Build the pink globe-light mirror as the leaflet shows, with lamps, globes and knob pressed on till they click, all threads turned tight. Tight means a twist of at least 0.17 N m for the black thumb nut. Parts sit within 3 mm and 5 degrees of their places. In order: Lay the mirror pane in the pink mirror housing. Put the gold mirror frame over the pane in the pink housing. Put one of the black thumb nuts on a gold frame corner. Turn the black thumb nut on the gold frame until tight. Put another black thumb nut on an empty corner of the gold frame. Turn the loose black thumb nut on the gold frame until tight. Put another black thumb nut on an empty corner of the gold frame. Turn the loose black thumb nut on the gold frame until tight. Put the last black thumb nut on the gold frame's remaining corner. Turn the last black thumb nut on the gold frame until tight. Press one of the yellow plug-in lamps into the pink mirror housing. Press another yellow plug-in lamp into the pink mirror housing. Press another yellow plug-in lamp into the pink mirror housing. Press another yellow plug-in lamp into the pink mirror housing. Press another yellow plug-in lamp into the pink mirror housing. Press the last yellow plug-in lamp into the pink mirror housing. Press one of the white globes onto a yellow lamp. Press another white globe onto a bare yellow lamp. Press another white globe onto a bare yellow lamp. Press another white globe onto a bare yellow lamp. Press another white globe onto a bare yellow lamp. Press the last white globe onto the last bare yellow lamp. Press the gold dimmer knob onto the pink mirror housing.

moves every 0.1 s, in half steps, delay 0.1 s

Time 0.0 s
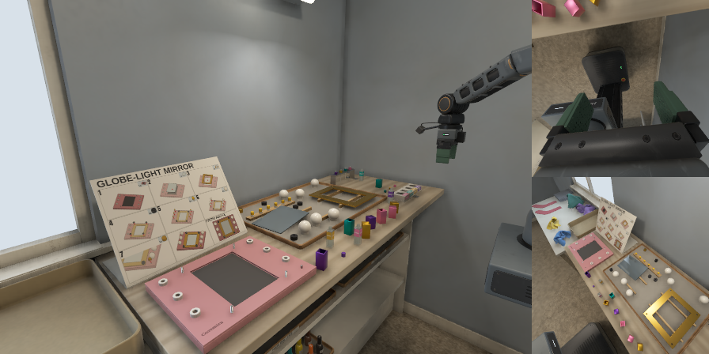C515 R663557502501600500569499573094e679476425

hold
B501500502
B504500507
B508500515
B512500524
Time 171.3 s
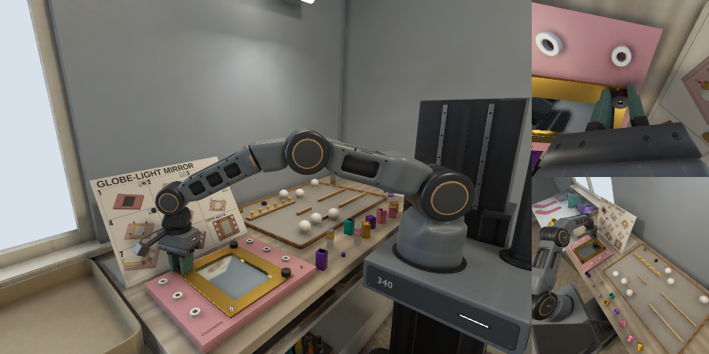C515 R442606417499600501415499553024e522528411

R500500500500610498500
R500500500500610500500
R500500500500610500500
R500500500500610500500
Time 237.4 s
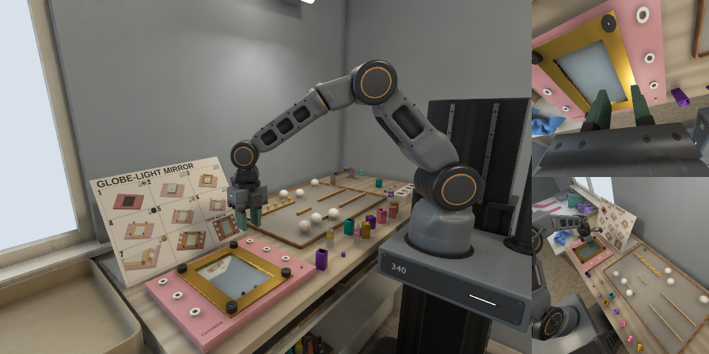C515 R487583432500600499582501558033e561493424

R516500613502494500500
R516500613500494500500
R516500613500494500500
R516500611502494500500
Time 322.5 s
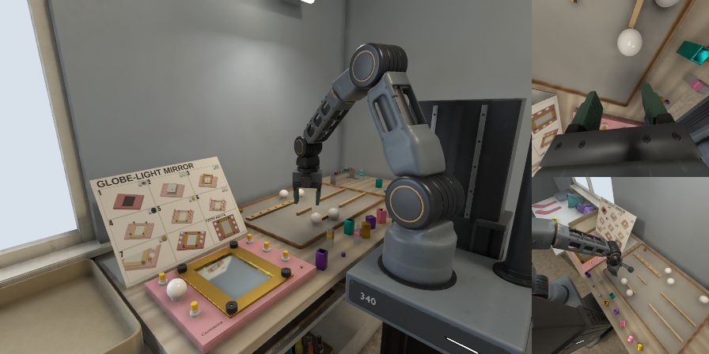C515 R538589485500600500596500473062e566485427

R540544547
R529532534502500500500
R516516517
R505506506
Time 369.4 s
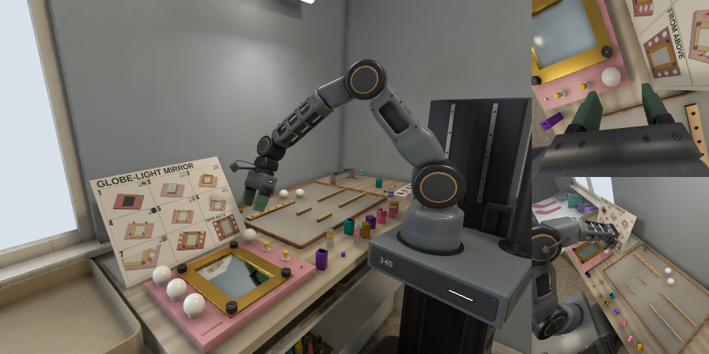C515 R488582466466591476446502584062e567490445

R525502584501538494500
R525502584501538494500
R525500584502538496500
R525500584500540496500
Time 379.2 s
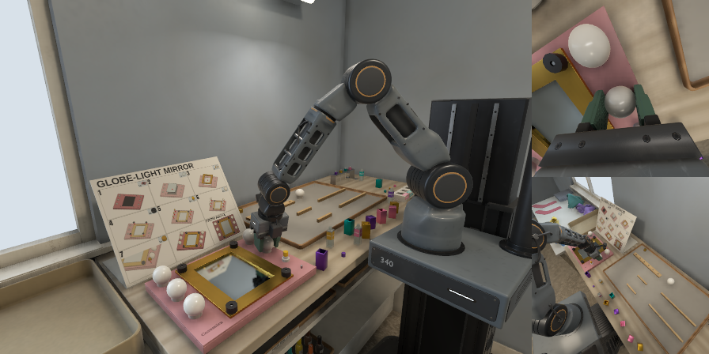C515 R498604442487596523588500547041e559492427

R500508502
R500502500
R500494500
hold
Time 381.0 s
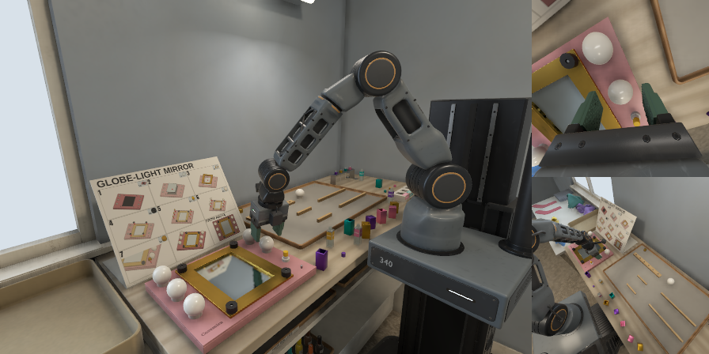C515 R499591443487597522587500549062e569485428

R530456590498494498500
R533482606498492498500
R534494609498492498500
R536500611498492498500
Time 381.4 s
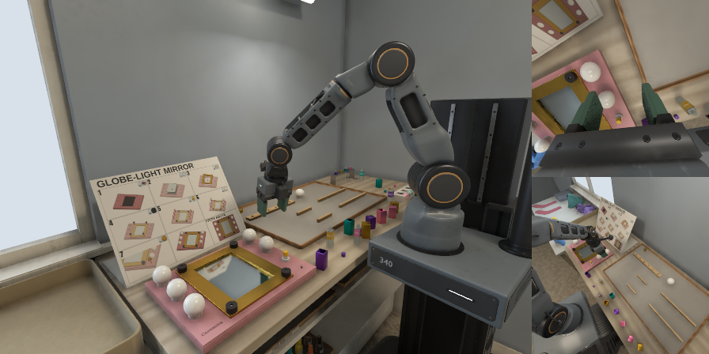C515 R504583459487597520586500552062e575482432

R536500611498492498500
R536500611498494498500
R536502611498494498500
R536502611498492496500
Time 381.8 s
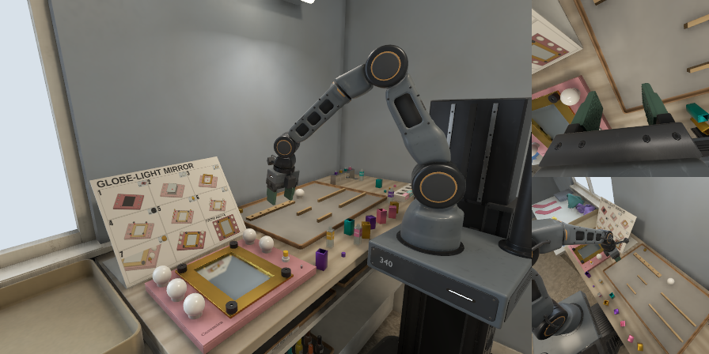C515 R511582482488598517583500556062e577483441

R536500611498492496500
R536500609500492498500
R536500611500492498500
R536500609498492498500
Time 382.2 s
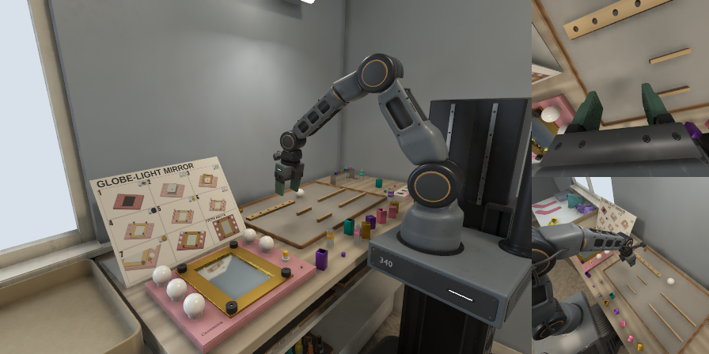C515 R520583508489598515579500561062e577487454

R536500611498494498500
R536500611498494498500
R536502609500492498500
R533506607500492498500
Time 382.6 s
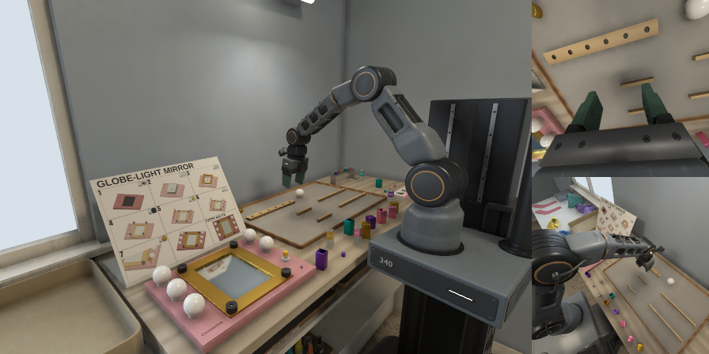C515 R528582531490599512576500565062e578494466

R533510606498494498500
R533520602498496498500
R532532596500496500500
R528542586
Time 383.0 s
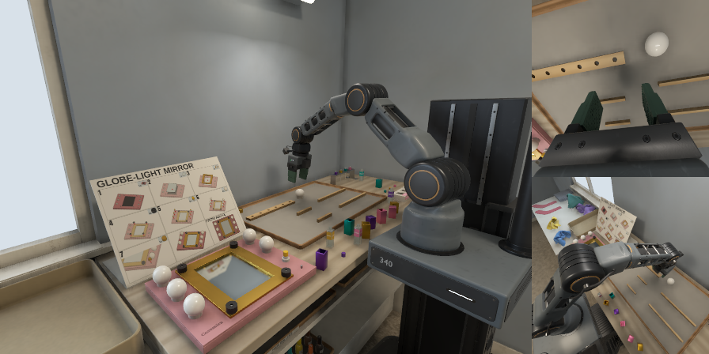C515 R534585550490599510573500568062e578503477

R525548576
R519544561
R514534543
R506518524
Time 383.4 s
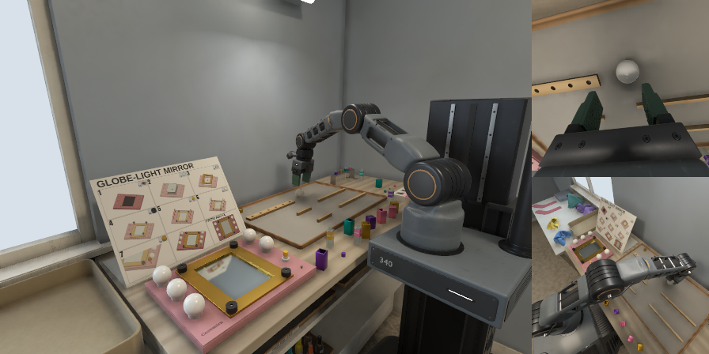C515 R540595567490599510572501569062e578520489

hold
hold
hold
hold
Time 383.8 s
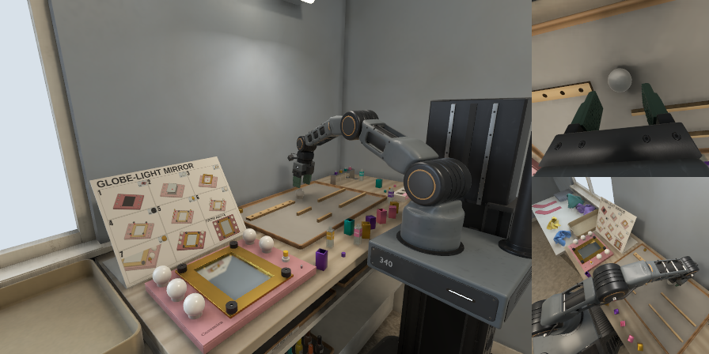C515 R541596569490599510572500569062e578522490

hold
hold
R494514505
R489530511
R489538509
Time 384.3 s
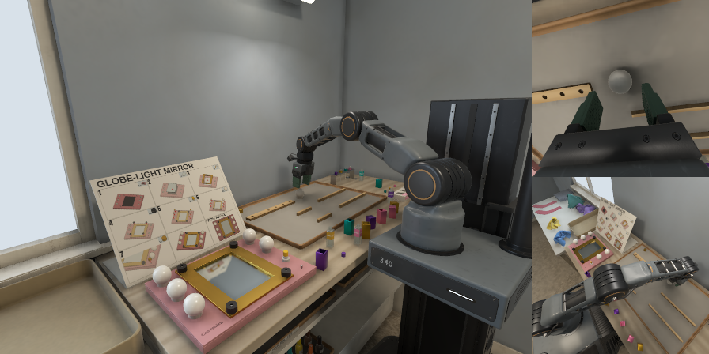C515 R540599570490599510572500569062e578525491

R494532505
R498528502
R500528502
R500526500
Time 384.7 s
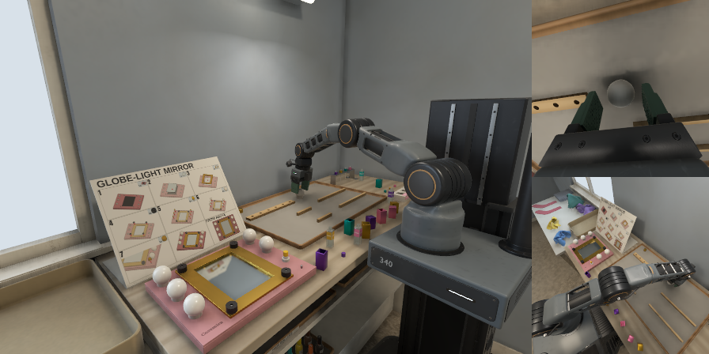C515 R539605571490599510572500569062e577528492

R500522500
R500516500
R500506500
hold
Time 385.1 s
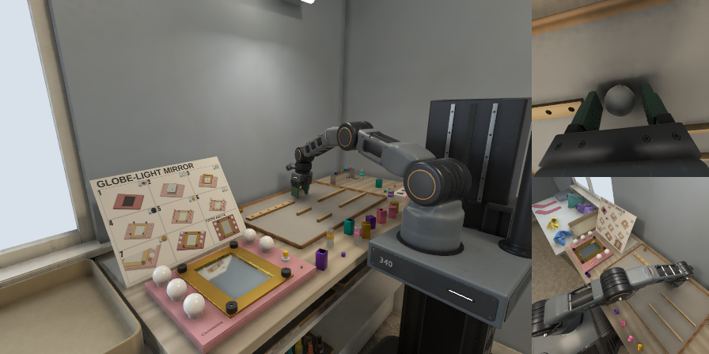C515 R539609571490599510572500569062e577531493

hold
R500500500500500500460
R500500500500500500460
R500500500500500500460
hold
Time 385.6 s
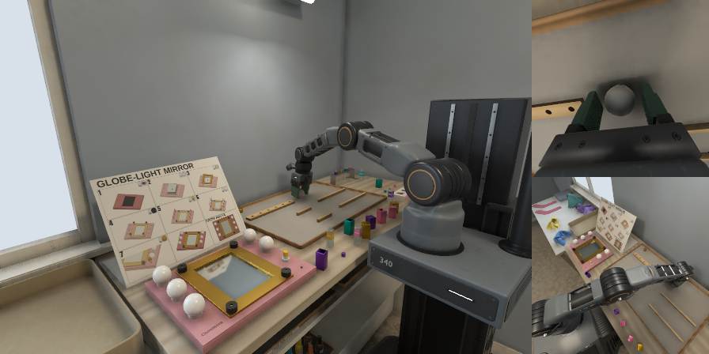C515 R539609571490599510572500569057e577531493

R500500500500500500460
R500500500500500500460
R500496500500500500490
R500474500500500500490
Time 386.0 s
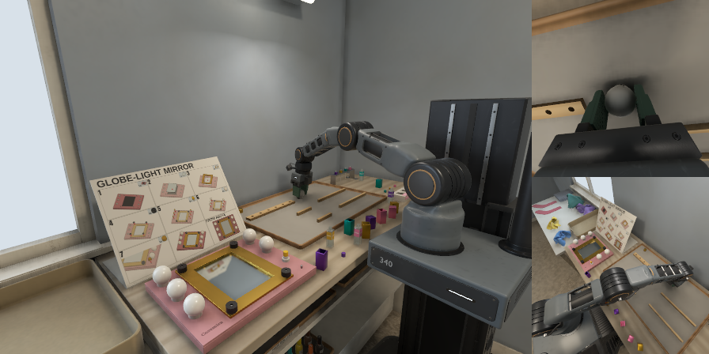C515 R539609571490599510572500569042e577531493

R500448498500500500490
R500418496
R497404490
R493406466
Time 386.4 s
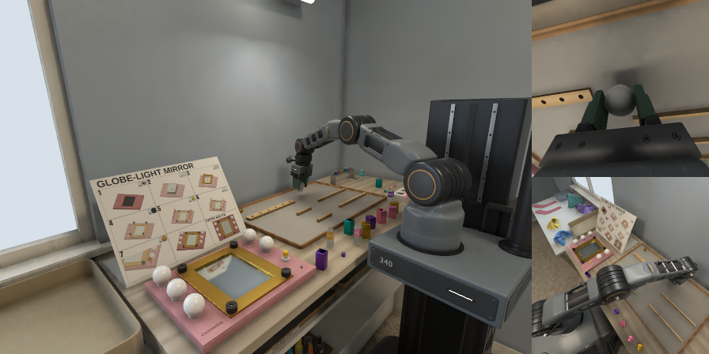C515 R539594570490599510572500569042e578523490

R489424439
R484452413
R481478399
R480494391
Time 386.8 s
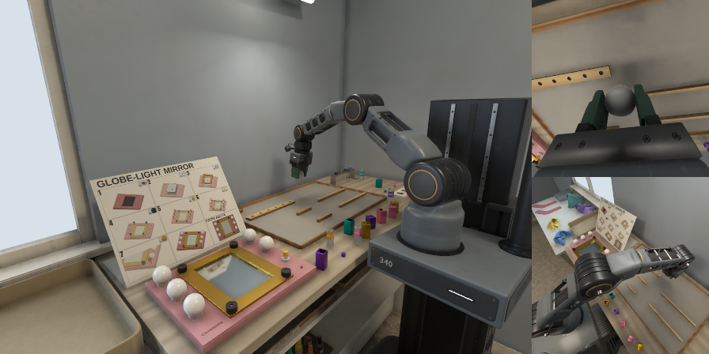C515 R536583554490599511572500569042e578505478

R480498391
R480500389
R480502389
R480502391
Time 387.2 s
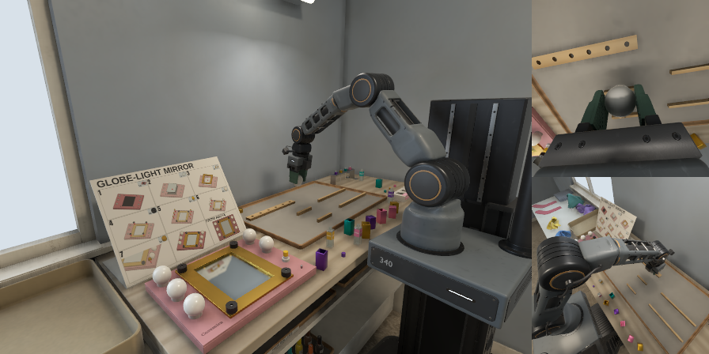C515 R532583534490599511572500569042e579495468

R480500391
R478500391498500498500
R478500391
R480500391
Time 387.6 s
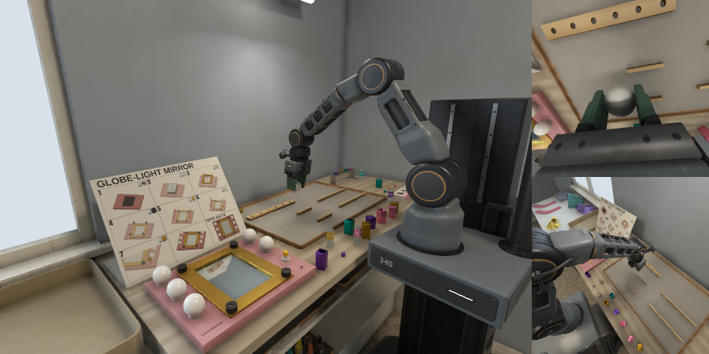C515 R527583508491599510572500569042e580486453

R480500391
R480500389
R480500391
R480500391
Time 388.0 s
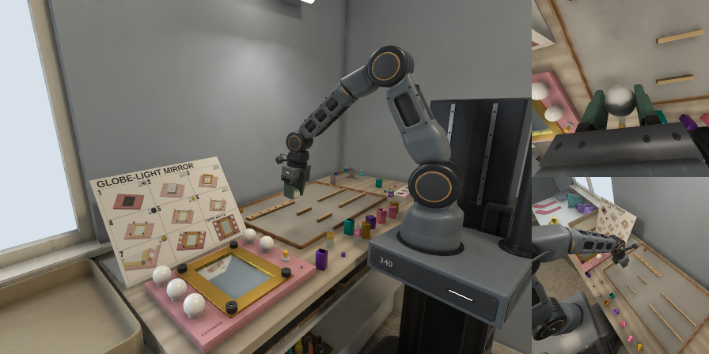C515 R523583488490599510572500569042e582482444

R478500391
R478500391
R478500391
R481502393
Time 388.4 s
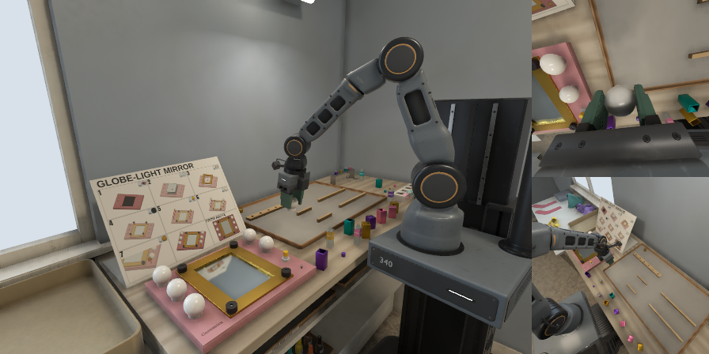C515 R518583463490599510572500569042e584479434

R479508395
R479516399
R482526403
R482534411
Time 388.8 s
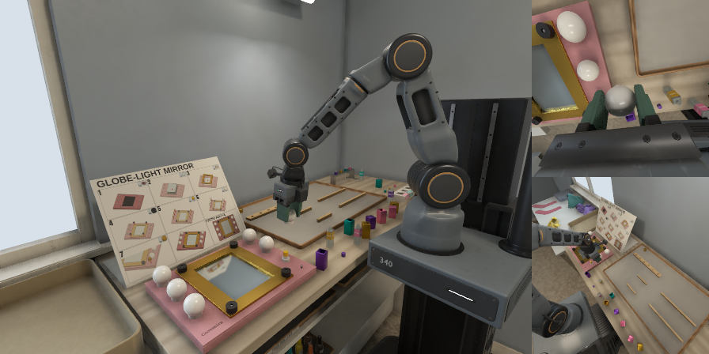C515 R514586442490599510572500569042e581479428

R483538421
R486536437500500500500
R492528455
R496514476
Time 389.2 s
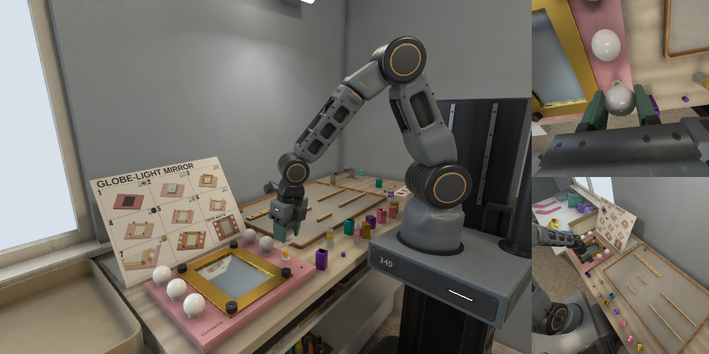C515 R512593428490599511572500569042e575482424

R497504492
hold
hold
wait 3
R500520502
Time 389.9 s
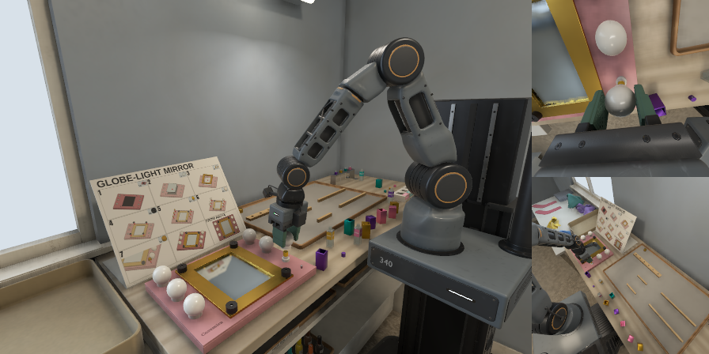C515 R511593427490599510572500569042e574482423

R500540502
R498544502
R498532500
R500522500
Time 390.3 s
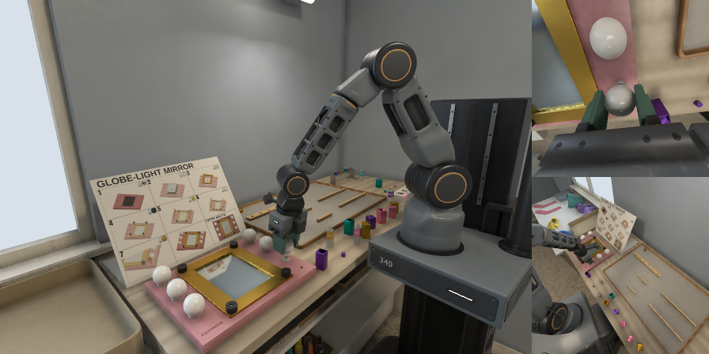C515 R511600428490599510572500569042e570485423

R500520500
R500520500
R500520500
R500522500
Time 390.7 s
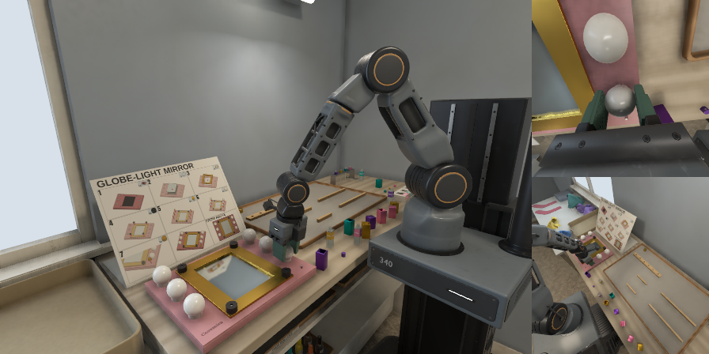C515 R511604428490599510572500569042e566486423

R500528502
R500528502
hold
hold
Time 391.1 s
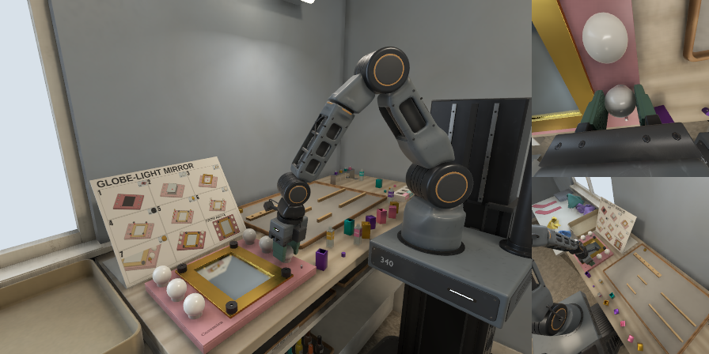C515 R511604428489599510572501569042e566487423

hold
R500518500
R500510500
R500502500
R500496500
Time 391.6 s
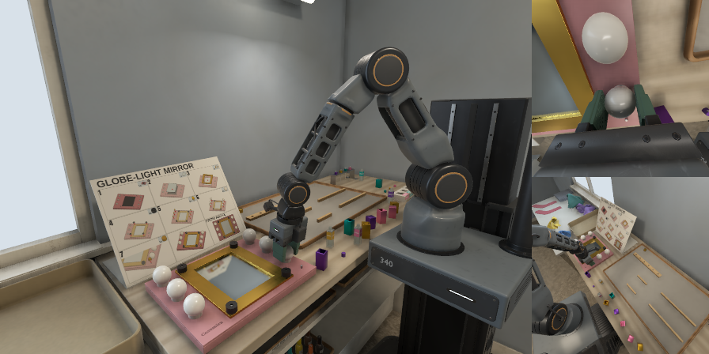C515 R511604428489599510572501569042e566487423

hold
R500494500
hold
hold
R500494500500500498516
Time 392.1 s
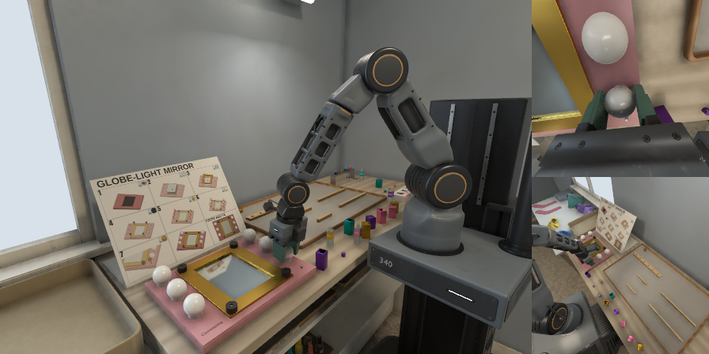C515 R511604428490599510572501569042e566487423

hold
hold
hold
R502498500502500500500
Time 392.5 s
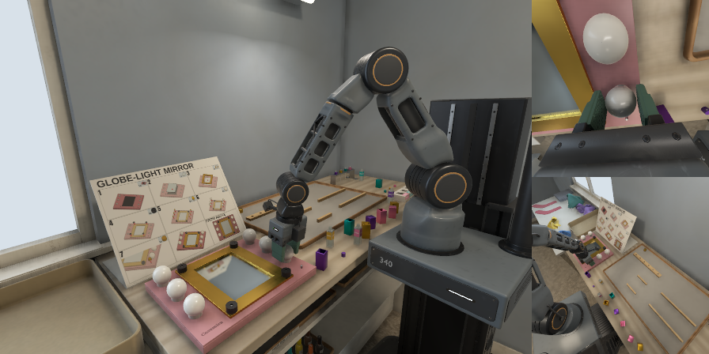C515 R511604428490599510572500569056e567486424

hold
hold
hold
R500474500500500500482
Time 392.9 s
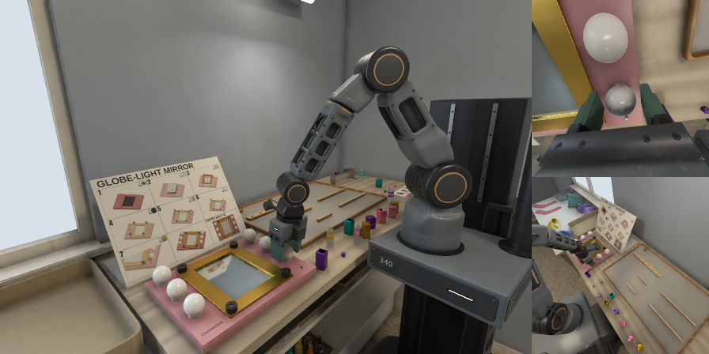C515 R511604428490599510572500569058e567486423

R500446502
R499418512
R494410529502500502500
R485424562504500504500
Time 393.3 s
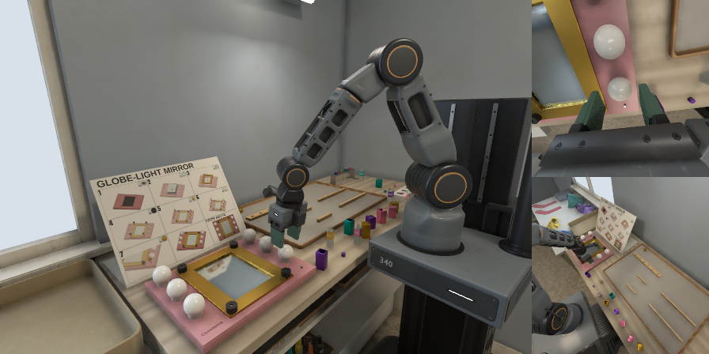C515 R511591429490599510572500569050e574483424

R478452590506500505500
R473480609507500507500
R474494613509500507500
R474500615509500507500
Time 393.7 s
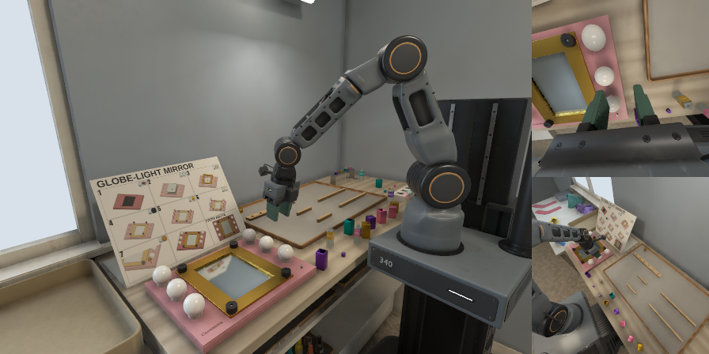C515 R507582448485598514572501569040e579480428

R472502615511500509500
R470500615511500509500
R468500613509500509500
R462502612509500509500
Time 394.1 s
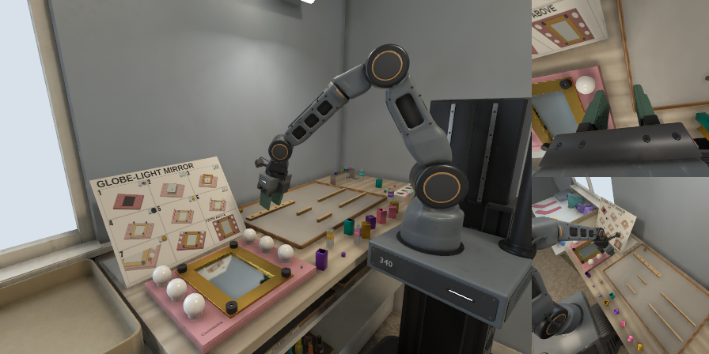C515 R500582474479596521572500569040e573484438

R455502610509500509500
R451500609511500507500
R447502605511500507500
R447508601509500509500
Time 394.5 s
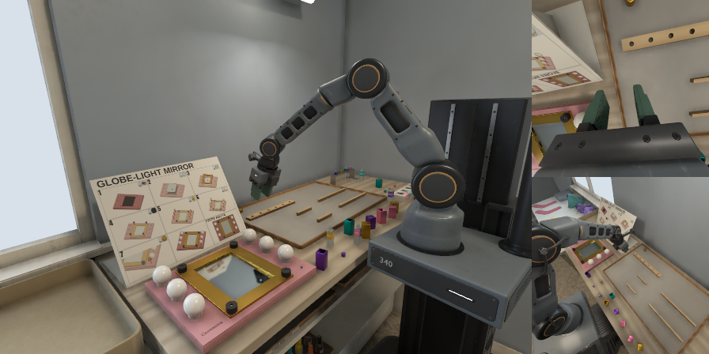C515 R491582497474593527572500569040e566491448

R446516599507500507500
R450528593506500505500
R451540585505500506500
R456550574
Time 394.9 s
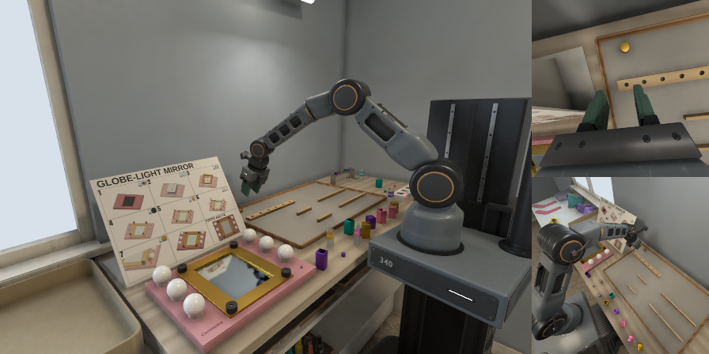C515 R482586514471591530572500569040e560500456

R462556566502500502500
R470552551
R479540534
R489522517
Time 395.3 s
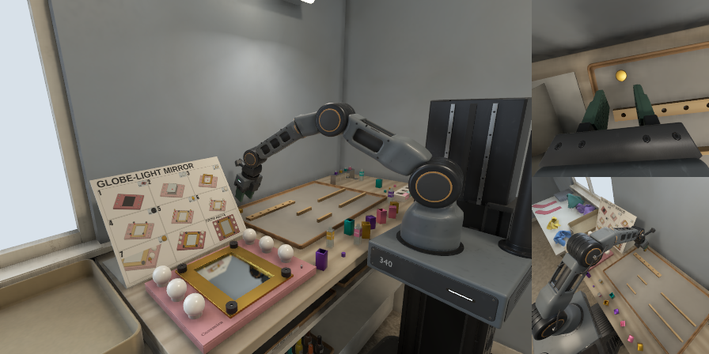C515 R475597528470590531572500569040e552517466

hold
R498502500
hold
hold
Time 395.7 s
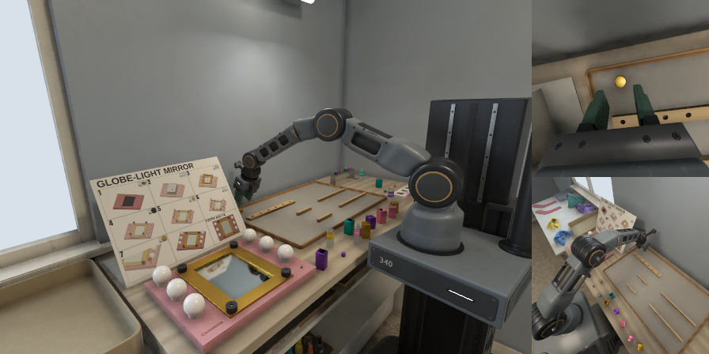C515 R474598528470590531572500569040e551519466

hold
hold
R485500515
R472504527
R474516526
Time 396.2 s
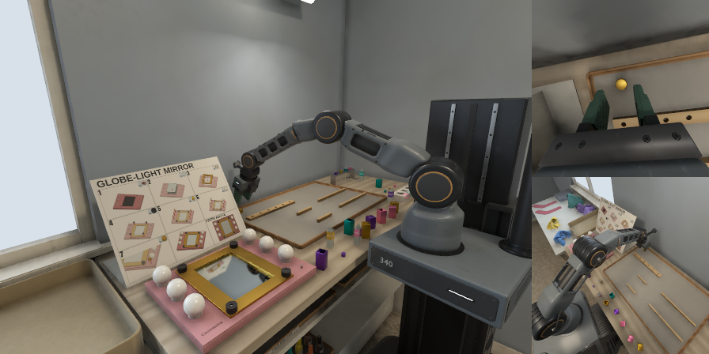C515 R472598530470590531572500569040e550520467

R485524515
R495528506
R496530502
R498530500
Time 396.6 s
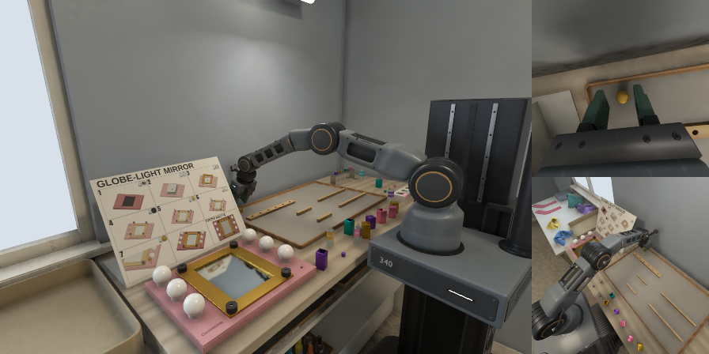C515 R469604533470590531572500569040e548530469

R500530498
R500528498
R500526500
R500516500
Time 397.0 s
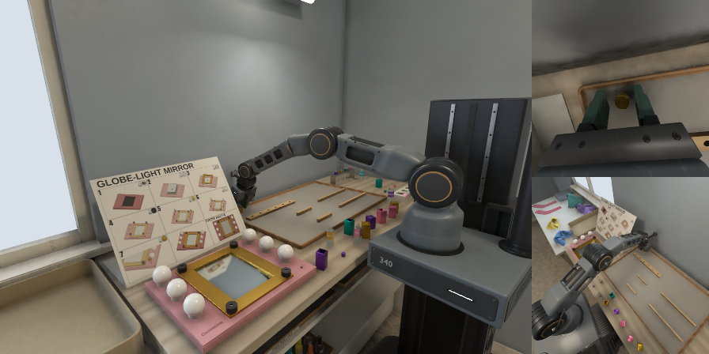C515 R469610533470590531572500569040e547533470

hold
hold
R500500500500500500460
hold
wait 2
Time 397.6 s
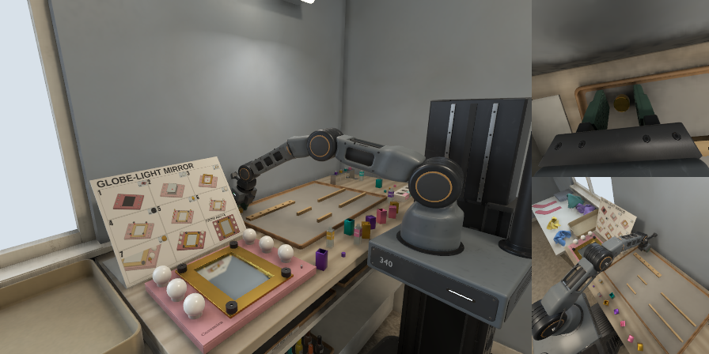C515 R469610533470590531572500569039e547534470

hold
hold
hold
hold
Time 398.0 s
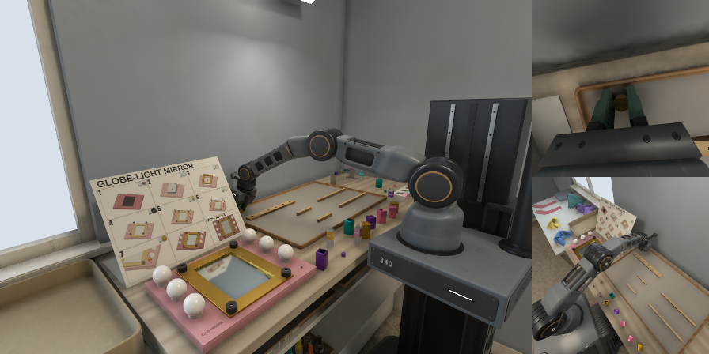C515 R469610533470590531572500569022e547534470

R500496500
R500474500
R502446500
R502414498
R503398494
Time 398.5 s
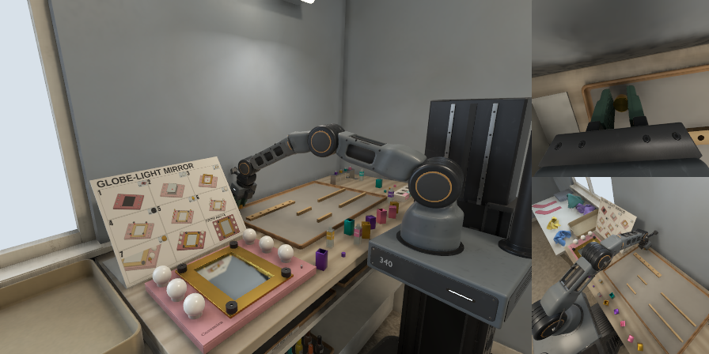C515 R469600533470590532572500569022e548528469

R514400473
R530416449
R546446426
R554474411
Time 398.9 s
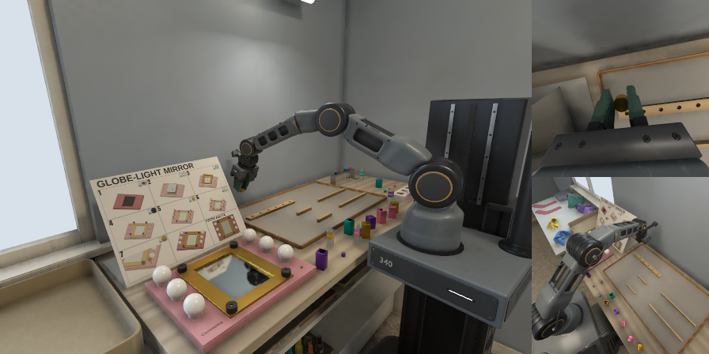C515 R473584526470590532572500569022e552515464

R560494402
R560500402
R560502400
R560502400
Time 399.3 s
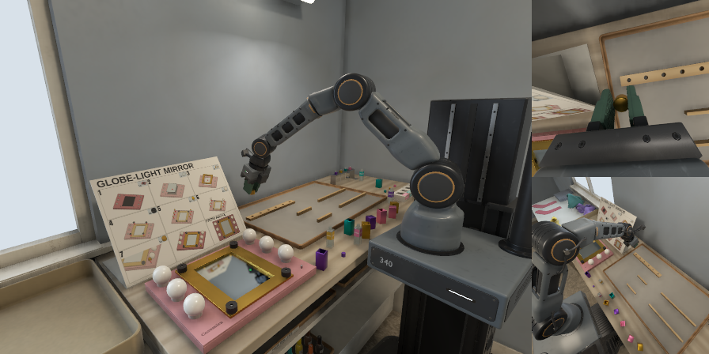C515 R487582503470590532572500569022e564493450

R558502401
R555502399
R551502397
R549500395
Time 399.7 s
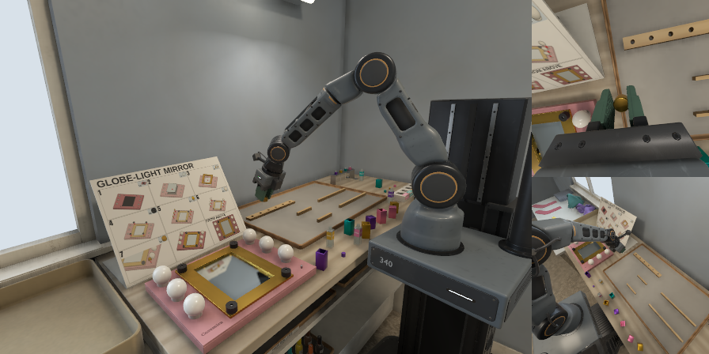C515 R497582485470590531572500569022e571486442

R545500394
R541502392
R537502390
R535502391
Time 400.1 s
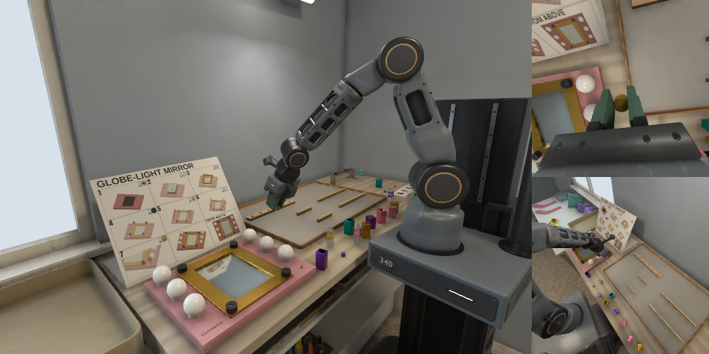C515 R506582463470590531572500569022e580480432

R535506391
R533512393
R531522399
R528530403500500500500
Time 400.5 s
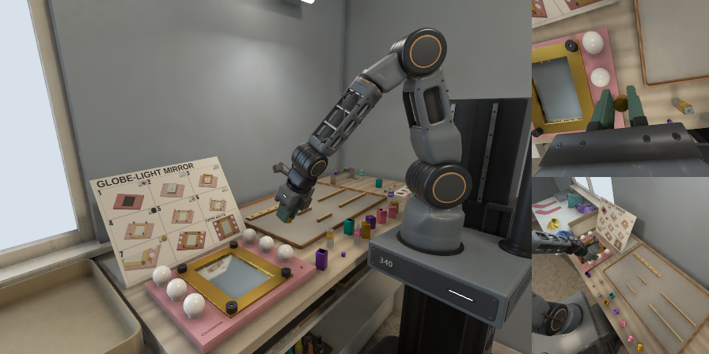C515 R514584438469590531572500569022e587478424

R524542412
R521546420
R519542438
R514532455
